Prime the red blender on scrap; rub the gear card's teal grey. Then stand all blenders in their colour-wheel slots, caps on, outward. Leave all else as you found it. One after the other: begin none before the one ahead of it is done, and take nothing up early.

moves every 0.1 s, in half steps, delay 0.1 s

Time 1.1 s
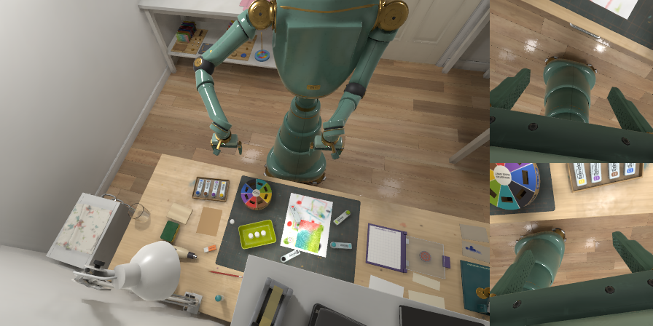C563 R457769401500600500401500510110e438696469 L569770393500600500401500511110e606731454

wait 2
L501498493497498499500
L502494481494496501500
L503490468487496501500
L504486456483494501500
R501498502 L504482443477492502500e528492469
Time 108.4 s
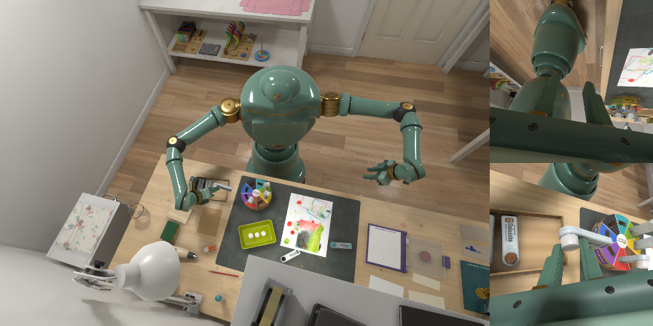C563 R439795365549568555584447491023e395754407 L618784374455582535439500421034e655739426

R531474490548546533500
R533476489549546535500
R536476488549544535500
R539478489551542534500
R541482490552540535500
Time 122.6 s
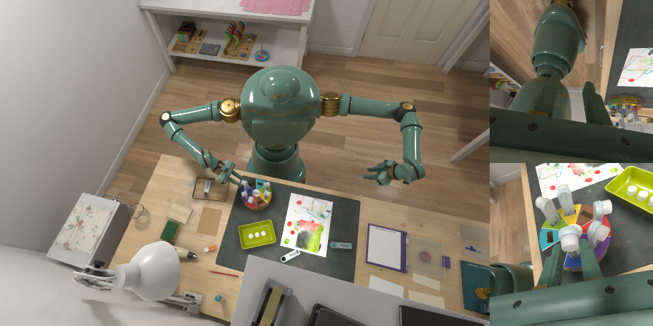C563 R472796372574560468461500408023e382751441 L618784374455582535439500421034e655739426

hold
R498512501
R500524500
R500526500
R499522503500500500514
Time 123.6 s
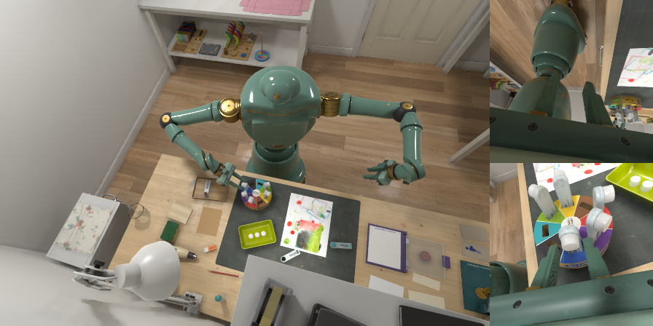C563 R472803372574560468461500408034e383752440 L618784374455582535439500421034e655739426

hold
R485486507498502501500
R468470513
R447450514500498504500
R431438512502494508500
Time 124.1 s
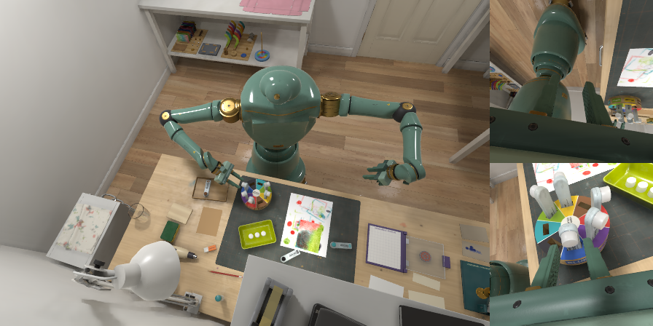C563 R469799373573560467460499409034e382750445 L618784374455582535439500421034e655739426

R413438507502490510500
R401446500505488511500
R392460495505486511500
R387470493503486512500
R384478492503488512500
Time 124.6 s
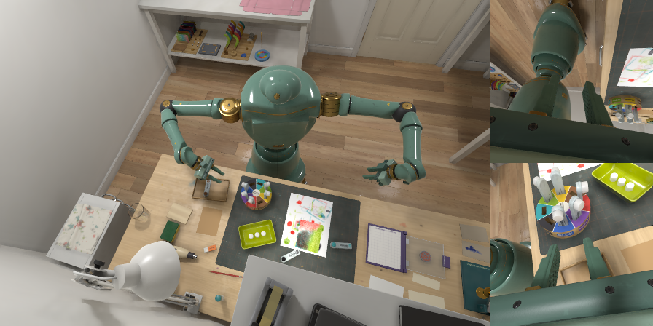C563 R444785374570567475468498405034e382747457 L618784374455582535439500421034e655739426

R384484492504488514500e498504481
R383490490506488513500e498506472
R382494489506488513500e498504463
R383500490504488514500
R388504491504488514500
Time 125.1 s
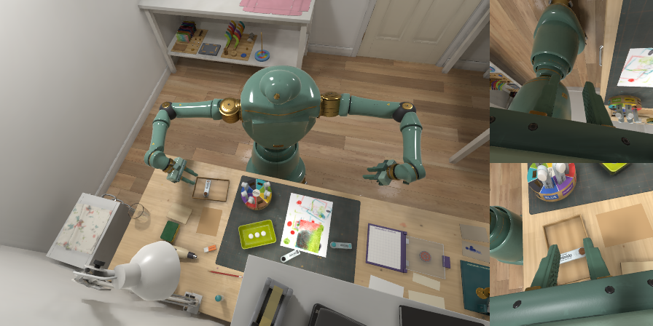C563 R412781371564575485479498402034e382747452 L618784374455582535439500421034e655739426

R402508493503490512500
R420510493504492509500
R440512495503494507500
R461512496502496508500
R478508499
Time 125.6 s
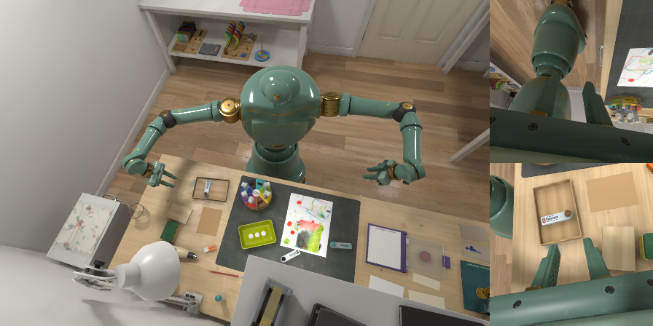C563 R388783369559580492488499401034e383748440 L618784374455582535439500421034e655739426

R491502500
hold
hold
hold
B500498497
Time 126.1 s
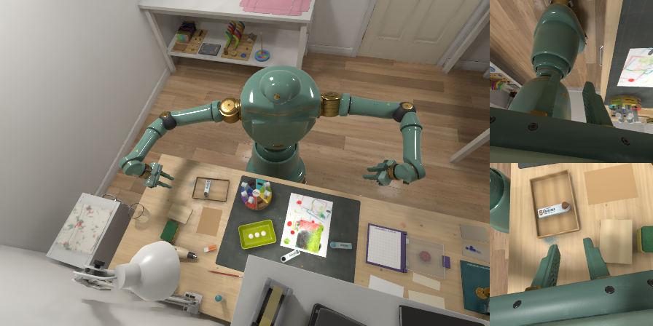C563 R385784369557582493489499401034e383748439 L618784374455582535439500421034e655739426

B500495487
B500490474
B500485461
B500481449
B500478440
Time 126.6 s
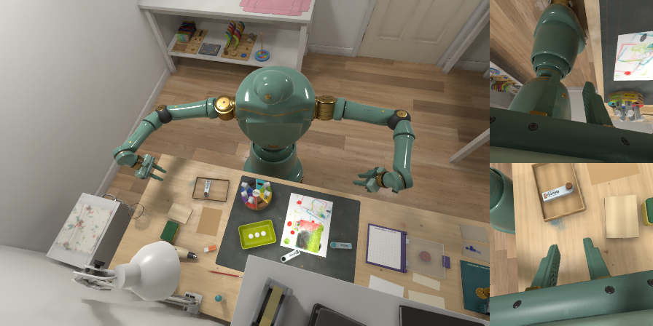C563 R370784382556582488479499402034e376748449 L603784365458582539432500427034e646739417

R498500501 B500475433
B500474428
B500473426
B500473427
B499474431
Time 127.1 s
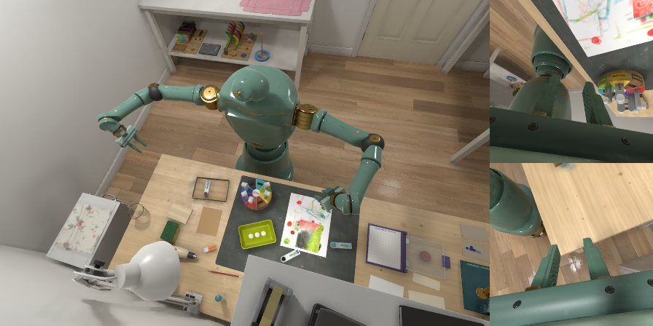C563 R336784425551582473454499411034e359748487 L556784349470582549415500447034e613739387

B499477439
B500481448
B501485459
B501490473
B500495486
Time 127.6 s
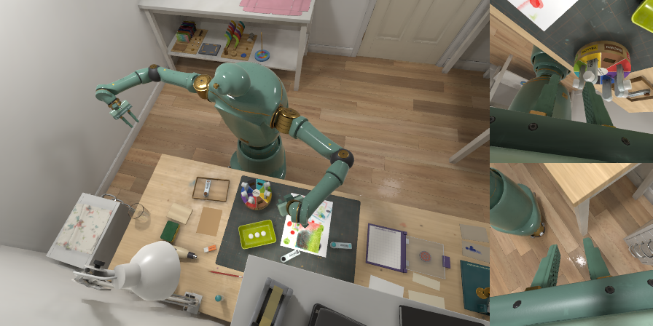C563 R318784463545582464438499422034e353748522 L518784345480582554406501465034e579739370

hold
hold
hold
hold
hold
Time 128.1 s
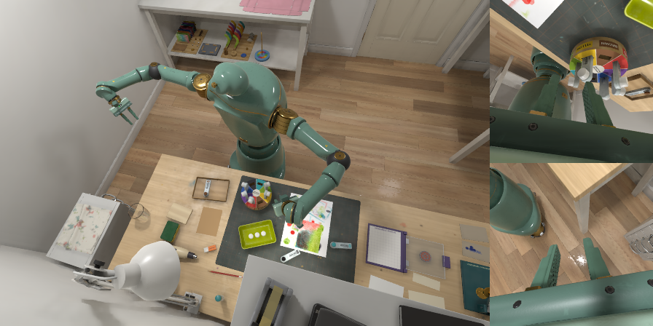C563 R317784466544582463437499423034e353748527 L516784345481582554406500466034e575739369

hold
L485508487500492500500
L465516472500482500500
L442524452501472502500
L426530435501462502500
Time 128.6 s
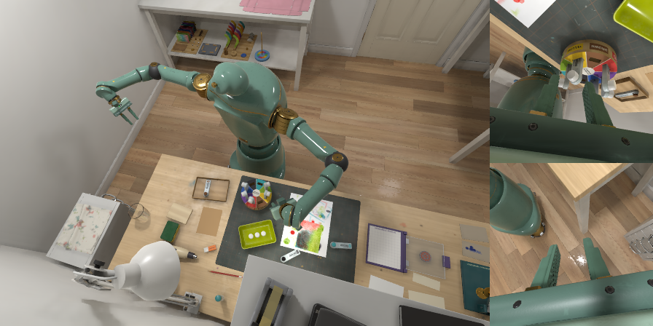C563 R317784466544582463437499423034e353748526 L511786340476582552409500458034e573739367

L415536427501456502500
L412542424501454502500
L414548425499454503500
L423554430499454503500
L438556443499460503500e457526483
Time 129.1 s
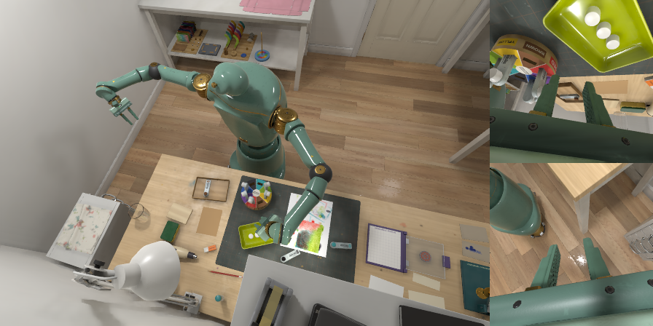C563 R317784466544582463437499423034e353748526 L489798321457581540433501426034e557743357

L454556458499466503500
L472546473498474501500
L486536484498482501500
L492520493
L497508497498496501500
